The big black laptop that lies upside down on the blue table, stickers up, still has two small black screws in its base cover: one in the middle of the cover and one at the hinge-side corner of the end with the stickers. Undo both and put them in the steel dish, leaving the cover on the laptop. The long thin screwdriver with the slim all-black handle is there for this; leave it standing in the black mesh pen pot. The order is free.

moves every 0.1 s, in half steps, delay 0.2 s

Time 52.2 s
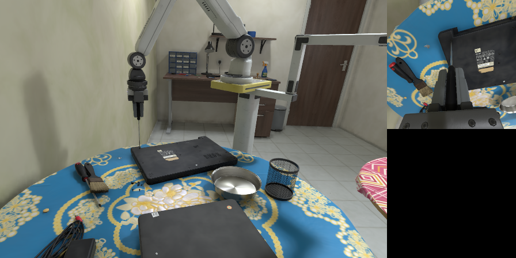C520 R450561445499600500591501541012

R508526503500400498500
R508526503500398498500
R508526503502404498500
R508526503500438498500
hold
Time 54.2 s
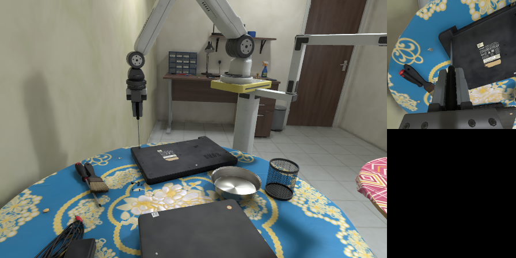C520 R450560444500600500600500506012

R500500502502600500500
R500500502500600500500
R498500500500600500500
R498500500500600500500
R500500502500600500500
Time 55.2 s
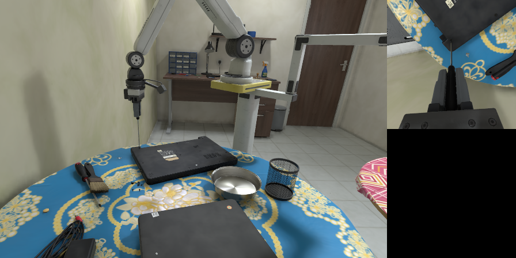C520 R449560445500600500484500401012

R500500500500600500500
R502500500500600500500
R502500500500600500500
R502500502500600500500
R502500500500602500500
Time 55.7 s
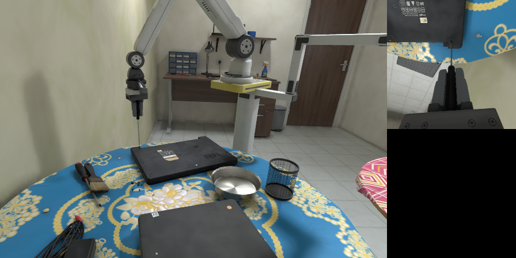C520 R450560445500600500409500459012

R502502500500602500500
R502504500500574500500
R502508502
R502508502
hold
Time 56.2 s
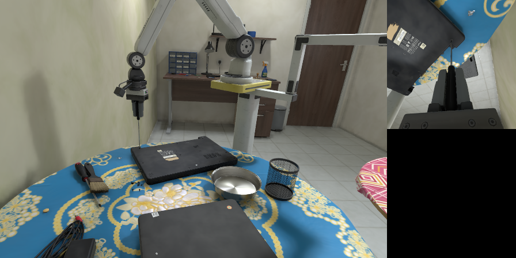C520 R450560445500600500403500526012

hold
hold
R502508502500458500500
R500508502500420500500
R500508500500400500500
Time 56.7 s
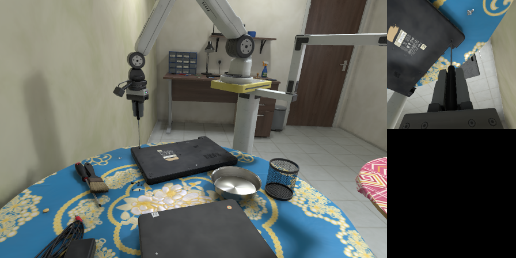C520 R450560445500600500403500524012

R500508500500398500500
R500508500500398500500
R500508500500398500500
R500508500500398500500
R500508500500398500500
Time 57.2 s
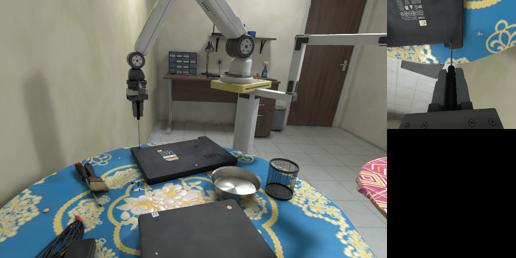C520 R450560445500600500424500435012

R500508498500396500500
R500508498500396500500
R502508498500398500500
R502508500500398500500
R502508500500398500500
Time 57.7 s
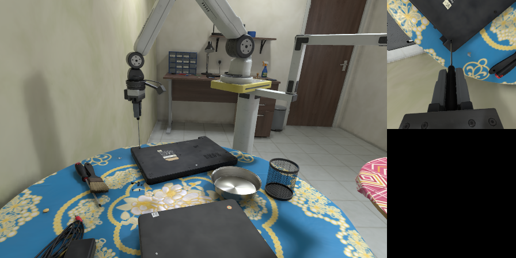C520 R449560445500600500494500400011

R502508500500398500500
R502508500500398500500
R504508500500396500500
R504508500500396500500
R504508500500398500500
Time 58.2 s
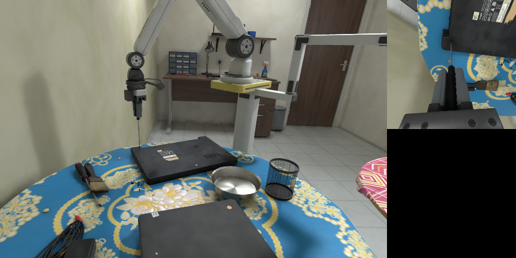C520 R450560445500600500573500432011

R504508500500398500500
R504508500500398500500
R504508500500396500500
R504508500500396500500
R502508502500398500500
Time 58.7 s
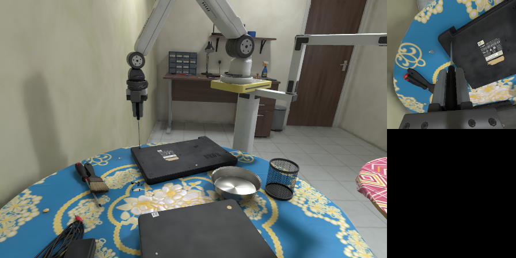C520 R450560445500600500599500514011

R502508502500398498500
R502508502500398498500
R504508502500398500500
R504508502500398500500
R502504502500418500500
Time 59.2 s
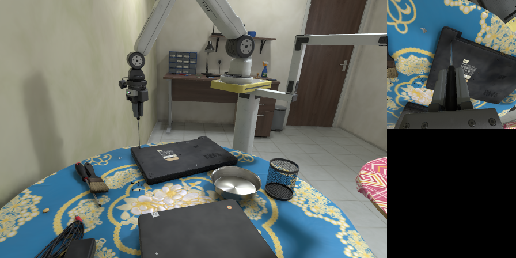C520 R450560445500600500551500586011

R500500500500456498500
R498496500500506498500
R498496498500556500500
R498498498500588500500
R500500498500598500500
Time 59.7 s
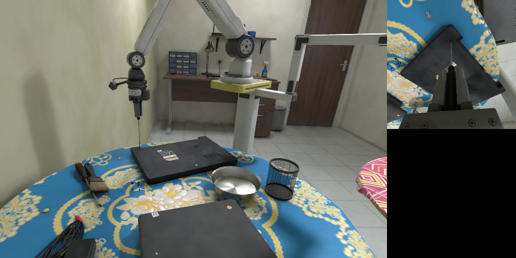C520 R450560445500600500518500598011

R500500498500600500500
R500500498500600500500
R498500500500600500500
R498500500500600500500
R498500500500600500500
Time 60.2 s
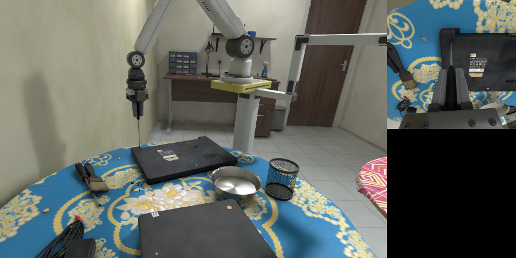C520 R450560444500600500587500549011

R498500500500600500500
R498500500500600500500
R498500500500600498500
R500500500500600498500
R500500502502600500500
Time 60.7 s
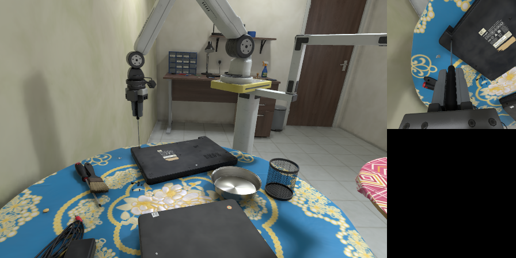C520 R450560445500600500593500463011

R500500502502600500500
R498500500500602500500
R498500500500602500500
R500500502500600500500
R500500502500600500500
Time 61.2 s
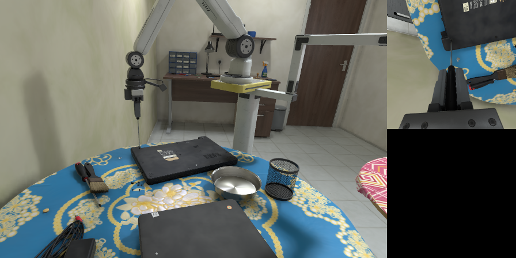C520 R449560445500600500528500404011

R500500502500600500500
R500500502500600500500
R502500502500600500500
R502498502500600500500
R502500500500600500500
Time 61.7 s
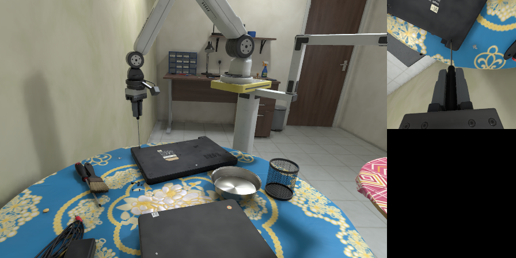C520 R449560445500600500436500423011

R500500500500602500500
R500500500500602500500
R502500502500602500500
R502502502500592500500
R502506502500554500500
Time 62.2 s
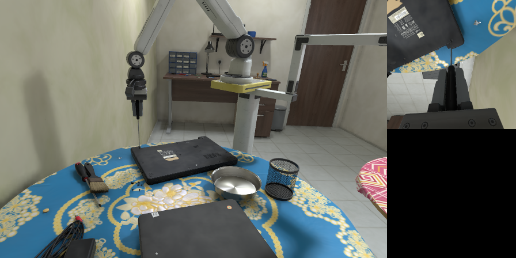C520 R450560445500600500400500494011

R502508500500516500500
R502506500
hold
hold
R502506500500458500500
R500506500500418500500
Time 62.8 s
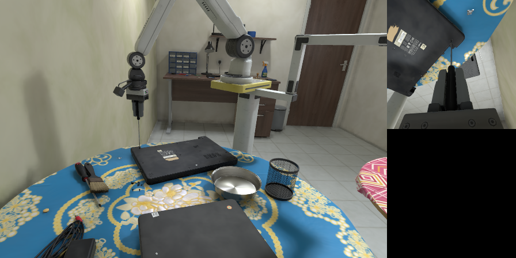C520 R450560446500600500404500526011

R500506500500400500500
R500506500500400500500
R500506500500398500500
R500506500500398500500
R500506500500398500500
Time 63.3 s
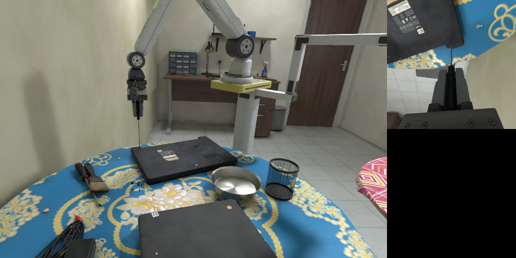C520 R450560446500600500406500466011

R500506500500398500500
R500506498500398500500
R502506498500398500500
R502506498500396500500
R502506500500396500500
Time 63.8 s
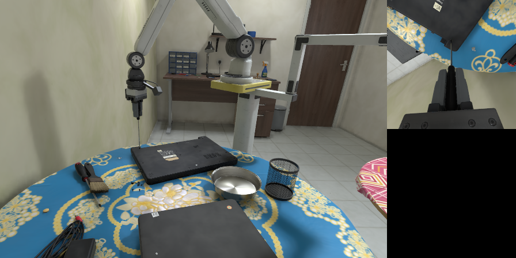C520 R450560445500600500467499405011

R502506500500398500500
R502506498500398500500
R502506498500398500500
R504506500500398500500
R504508500500398500500
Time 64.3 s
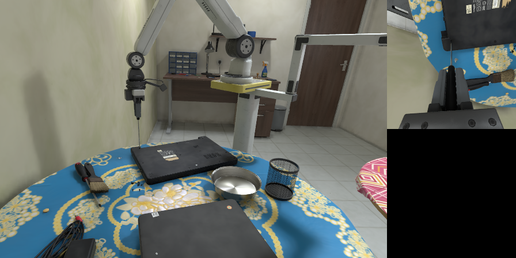C520 R450560445500600500560500420011

R504508500500396500500
R504508500500396500500
R504508500500398500500
R504508500500398500500
R504508502500398500500
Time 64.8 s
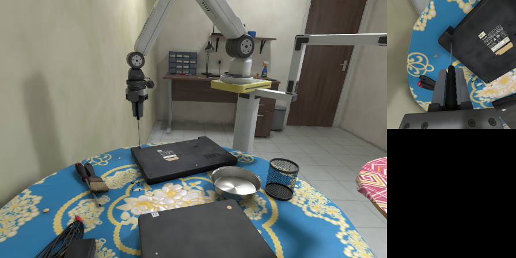C520 R450560445500600500599500488011

R504508502500398500500
R502508502500398500500
R502508502500396500500
R502508502500396500500
R502508502500398500500
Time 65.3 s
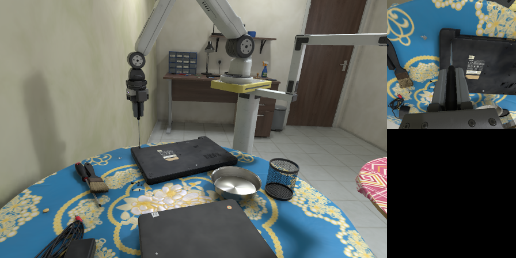C520 R450560445500600500572500569011

R502504502500420500500
R500498500500456500500
R500496498500506500500
R498496498500556500500
R498498498500588500500
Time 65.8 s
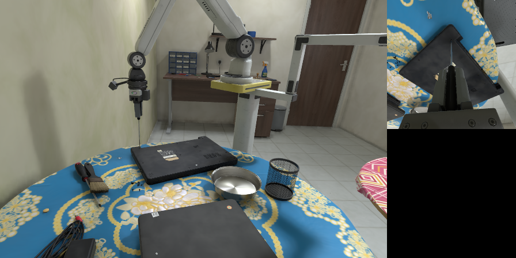C520 R451560445500600500509500600011

R498498498500598500500
R500500498500600500500
R500500498500600500500
R498500498500600498500
R498500500500600498500
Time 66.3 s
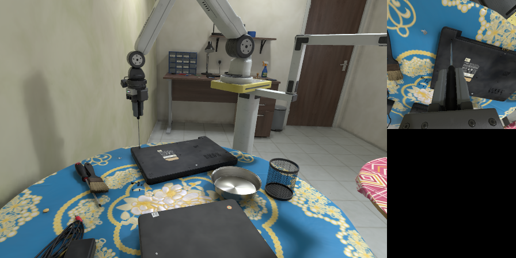C520 R450560445500600500571501570011

R498500500502600500500
R500500500502600500500
R500500500500600500500
R498500500500600500500
R498500502500602500500
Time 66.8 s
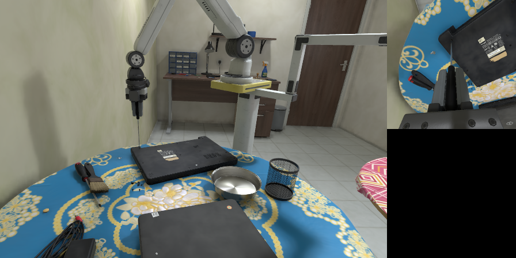C520 R450560445500600500599500489011

R498500502500602500500
R500500502500600500500
R500500500500600500500
R500500500500600500500
R500500502500600500500
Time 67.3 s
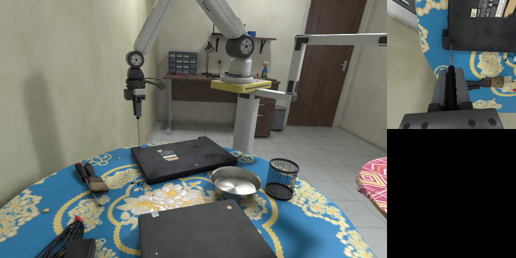C520 R449560445500600500545500411011

R500500502500600500500
R500500502500600500500
R500500502500600500500
R500500502500600500500
R500500500500602500500
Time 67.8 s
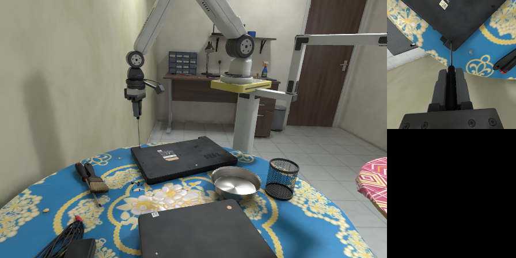C520 R449560445500600500467500406011

R502500500500602500500
R502500500500600500500
R502500502500600500500
R500500500500600500500
R502502500500592500500
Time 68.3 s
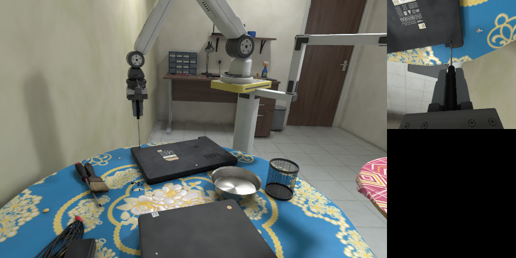C520 R450560445500600500405500467011

R502506500500554500500
R504508502
R502506502500500500500
hold
hold
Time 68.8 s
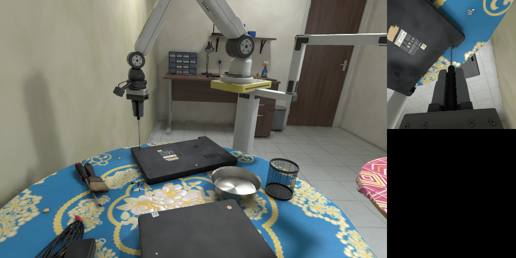C520 R450560445500600500404500526011

R500506500500460500500
R500506500500420500500
R500506500500400500500
R500506500500398500500
R500506500500398500500
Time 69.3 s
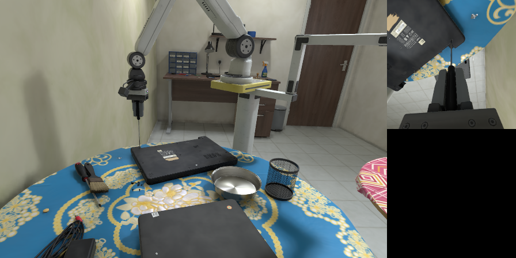C520 R450560446500600500400500500011

R500506500500398500500
R500506500500398500500
R500506500500398500500
R500506498500396500500
R500506498500396500500
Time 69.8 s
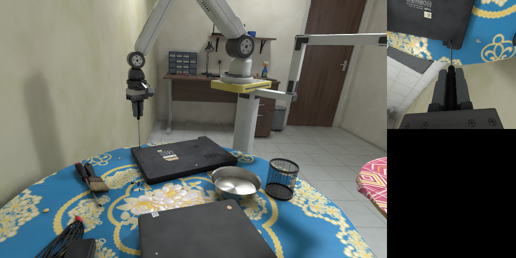C520 R450560445499600500437500423011

R500506498500398500500
R502506498500398500500
R502506498500398500500
R502506500500398500500
R502506500500398500500
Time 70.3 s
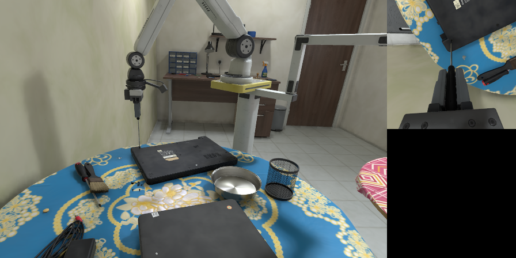C520 R450560445500600500520500402011

R504506500500398500500
R504506500500398500500
R504506500500398498500
R504506500500396498500
R504506500500396500500
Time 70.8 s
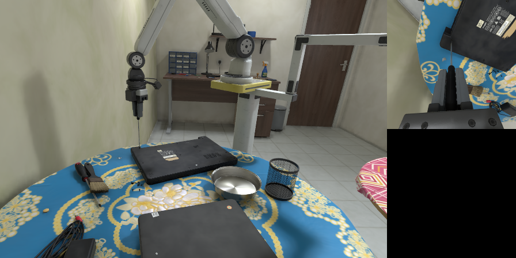C520 R450560445499600500589501454011

R504506500500398500500
R504506502500398498500
R504508502500398498500
R504508502500398500500
R504508502500398500500
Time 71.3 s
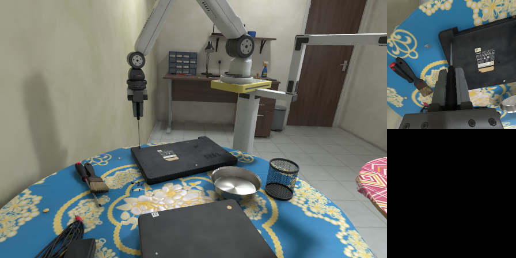C520 R450560445500600500592500540011

R502508502500398500500
R502508502500398498500
R502504502500418500500
R500498500500456500500
R500496500500506500500
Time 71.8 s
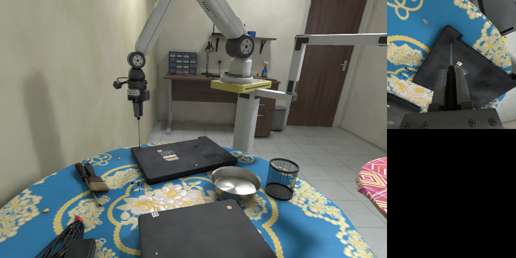C520 R450560445500600500527500596011

R498496498500556500500
R498498498500588500500
R498498498500598500500
R500500498500600498500
R500500498500600498500
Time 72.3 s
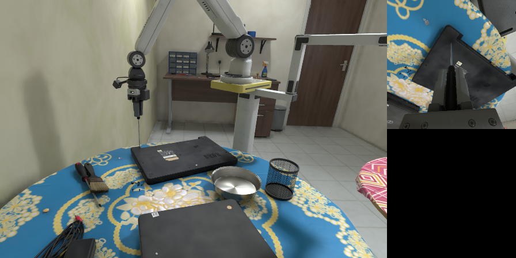C520 R450560445500600500542501591011

R498500500502600500500
R498500500502600500500
R498500500500600500500
R500500500500600500500
R500500500500600500500
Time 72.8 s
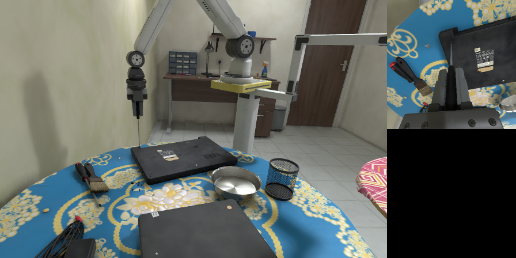C520 R450560445500600500597500524011

R498500500500600500500
R498500500500602500500
R498500502500602500500
R500500502500600500500
R500500502500600500500
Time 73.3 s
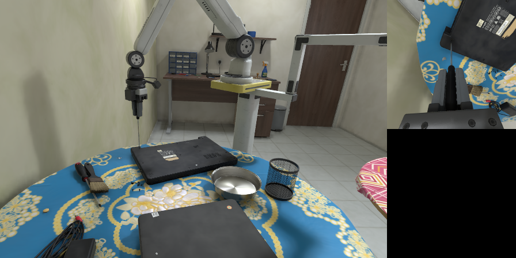C520 R449560445500600500579500439011

R500500500500600500500
R498500500500600500500
R500500502500600498500
R500500502500600498500
R500500502500600500500
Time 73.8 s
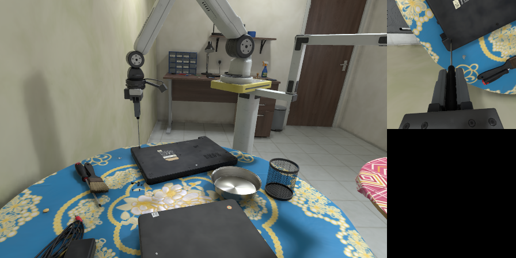C520 R449560445500600500493500400011

R500500502500600500500
R502500502500600500500
R502500502500602500500
R502500500500602500500
R500500500500600500500
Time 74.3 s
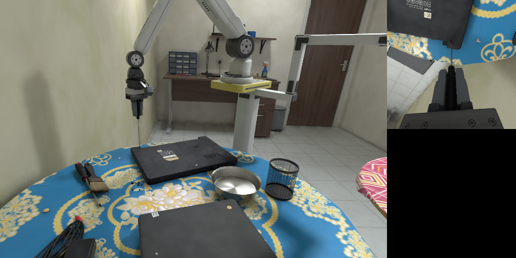C520 R450560445500600500423500436011

R500500500502600500500
R500502500502592500500
R502506500500554500500
R504508502
R504506502500500500500
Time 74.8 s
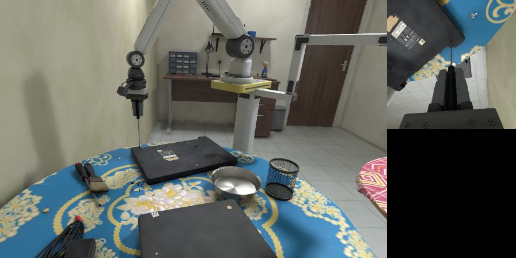C520 R450560446500600500402500519011

hold
hold
R500506502500460498500
R500506502500420498500
R500506500500400500500
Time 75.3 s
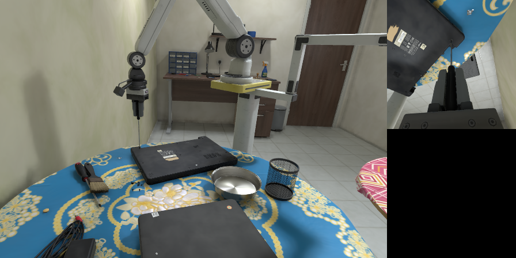C520 R450560446499600500403500526011

R502506500500398500500
R500506500500398500500
R500506500500398500500
R500506500500398500500
R500506500500398500500
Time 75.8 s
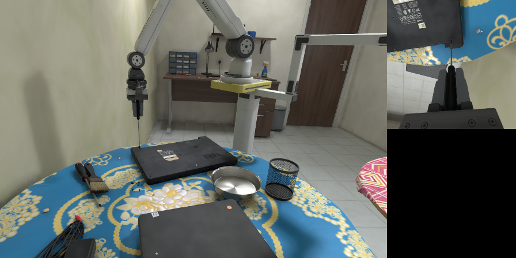C520 R450560445500600500414499450011

R502506500502398500500
R502506500502398500500
R502506500500396500500
R502506500500396500500
R502506500500398500500
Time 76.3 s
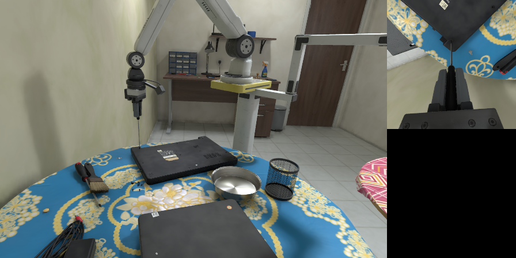C520 R450560445500600500494500400011

R502506500502398500500
R502506500502398500500
R502506500500398500500
R502506500500398500500
R504506500500398500500
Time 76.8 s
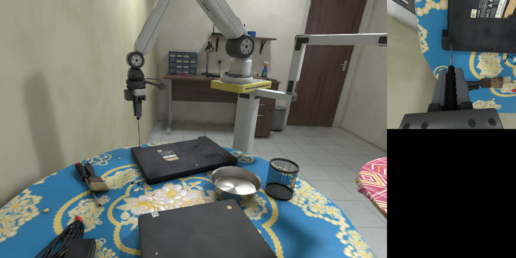C520 R450560445500600500567500426011

R504506500500398500500
R504506500500398500500
R504506502500396500500
R504506502500396500500
R502506502500398500500
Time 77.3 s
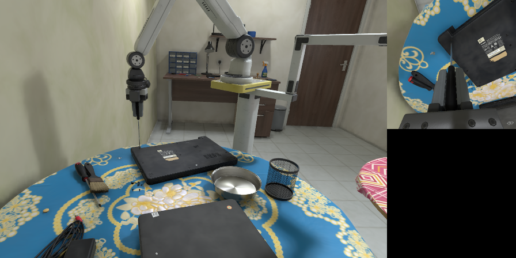C520 R450560445500600500600500505011

R502506502500398500500
R502506502500398500500
R502506502500398500500
R502506502500398500500
R502504502500418500500
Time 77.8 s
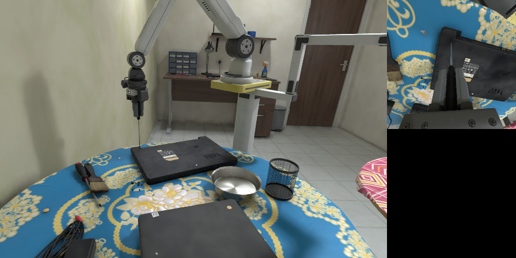C520 R450560445500600500558500581011

R500498500500456500500
R498496498500508500500
R498496498500556500500
R498498498500588500500
R500498498500598500500
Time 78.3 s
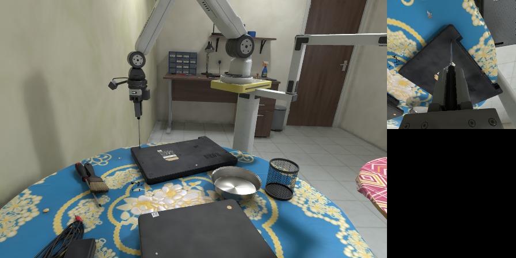C520 R450560445500600500513500599011

R500500498500600500500
R500500498500600500500
R498500500500600498500
R498500500500600498500
R498500500500600500500
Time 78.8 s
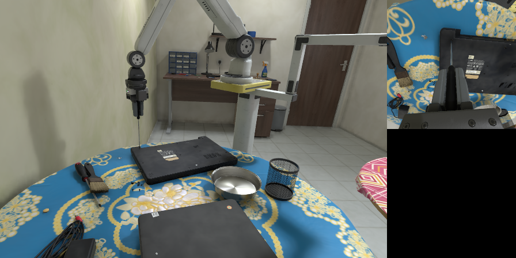C520 R450560445500600500583500556011

R498500500502600500500
R500500500500600500500
R500500500500600500500
R498500500500602500500
R498500500500602500500
